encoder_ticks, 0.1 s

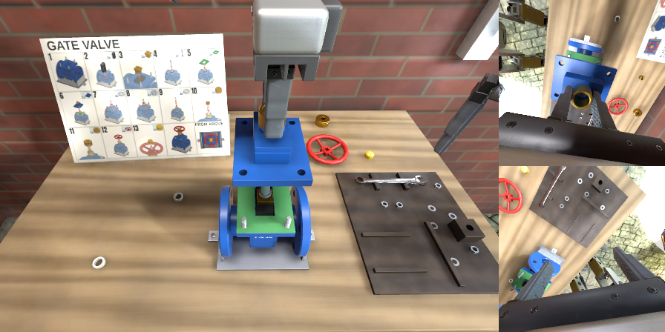R joints 125 76 -100 130 -68 103 96, 300 -285 273, 0 0 -100, -65 -76 0, 101. L joints 129 10 -101 98 -53 83 -8, 344 -26 308, 0 0 -100, 100 1 0, 32. Torso joints 354. Base. Head 0 49. Camera 119 0 476, 66 0 -75, 0 -100 0
3469,2909,916,3525,1279,3219,3142,101,3512,2162,897,3159,1449,2992,1954,32,354,0,0,2048,2048,2602

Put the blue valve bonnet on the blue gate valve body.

3469,2910,916,3526,1279,3219,3142,101,3489,2160,875,3190,1421,2952,1971,22,354,0,0,2048,2048,2602
